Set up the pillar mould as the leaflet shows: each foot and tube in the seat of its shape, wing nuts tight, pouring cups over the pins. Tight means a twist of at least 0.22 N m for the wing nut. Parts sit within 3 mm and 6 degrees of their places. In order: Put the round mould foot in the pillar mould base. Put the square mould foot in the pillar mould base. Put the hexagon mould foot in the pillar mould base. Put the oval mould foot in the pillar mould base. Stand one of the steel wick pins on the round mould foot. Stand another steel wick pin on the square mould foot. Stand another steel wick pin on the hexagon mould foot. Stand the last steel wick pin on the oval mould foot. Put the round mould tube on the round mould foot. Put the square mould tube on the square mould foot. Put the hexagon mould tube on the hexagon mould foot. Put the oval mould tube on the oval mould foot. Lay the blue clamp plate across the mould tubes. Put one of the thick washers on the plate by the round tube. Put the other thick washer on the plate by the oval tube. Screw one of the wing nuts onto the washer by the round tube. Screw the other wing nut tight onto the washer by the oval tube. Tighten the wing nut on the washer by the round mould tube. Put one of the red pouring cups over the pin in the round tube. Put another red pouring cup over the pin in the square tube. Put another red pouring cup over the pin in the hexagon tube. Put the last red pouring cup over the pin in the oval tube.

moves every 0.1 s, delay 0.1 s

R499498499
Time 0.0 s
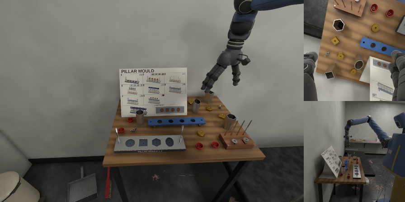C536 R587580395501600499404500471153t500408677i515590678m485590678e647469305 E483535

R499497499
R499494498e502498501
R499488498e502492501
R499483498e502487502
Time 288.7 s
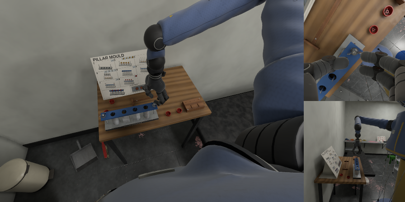C554 R505652364500600500580500440020t500478658i515520660m485520660e601524384 E478553

R500501499500462500500
R499500499500462500500
R499500498501462500500e501499500
R499501498501462500500
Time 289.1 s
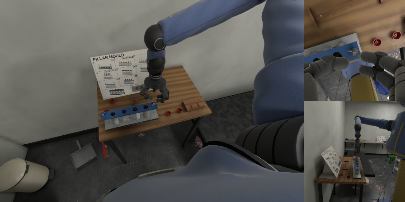C554 R505652364500600499600500501020t500478658i515520660m485520660e600523385 E478553

R499501498500462500500
R499502498500462500500e503502499
R499502498501462500500
R499503498501464500500
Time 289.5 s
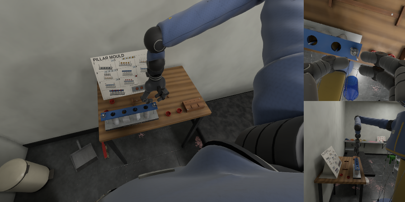C554 R505654364500600499583501555020t500478658i515520660m485520660e600523385 E478553

R499504498500469500500e502503500
R499506498500476500500e502502500
R499507498500486500500
R499507499500494500500
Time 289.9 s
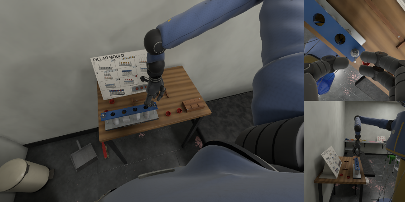C554 R505657364500600499553501585020t500478658i515520660m485520660e599524385 E478553

R500504499500498500500
hold
hold
hold
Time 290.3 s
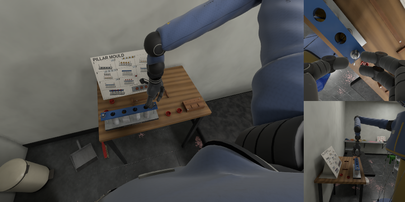C554 R505658363500600499550501586020t500478658i515520660m485520660e599525386 E478553

R499495499t500492500i500508500m500508500
R500491501501498500500t500485503i500517504m500517504
R502487508501494500500t500482510i500524516m500524516
R505485517500489500500t500479517i500516515m500517515
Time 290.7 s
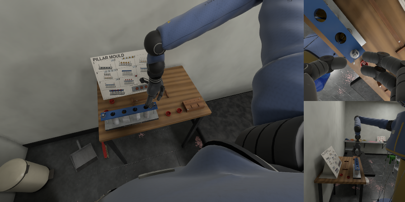C554 R505656364499600500548501588040t500468660i515531662m485531663e600523385 E478553

R508486527500483500500i500508510m500508510
R510489532501479499500t500492508i500505505m500505505
R508496529501481499500e510497495
R505503521501486499500e505500498
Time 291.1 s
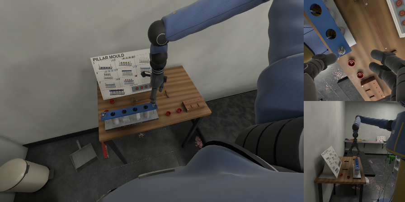C554 R509652377500600500524500597073t500450677i515546677m485546677e606521382 E478553

R503507511501492499500e502504500
R501507502
R499504498
hold
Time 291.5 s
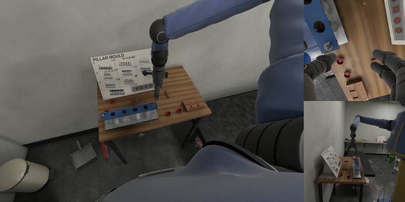C554 R510655381500600500514500599075t500451676i515548678m485548678e606522382 E478553

hold
hold
R499501499
R499504499
